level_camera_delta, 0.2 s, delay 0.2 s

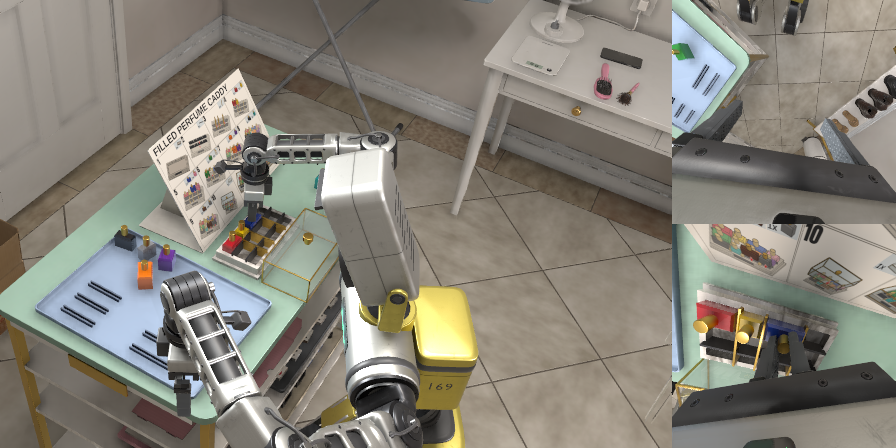R -52 1375 1460, 0 100 0, -7 0 100, 15. L -116 1099 761, 0 100 0, 4 0 -100, 110. Base. Camera 2207, 8 69 72, 99 -12 0

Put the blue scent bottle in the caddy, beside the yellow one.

R500501500500500500513 L500500500 B500500500
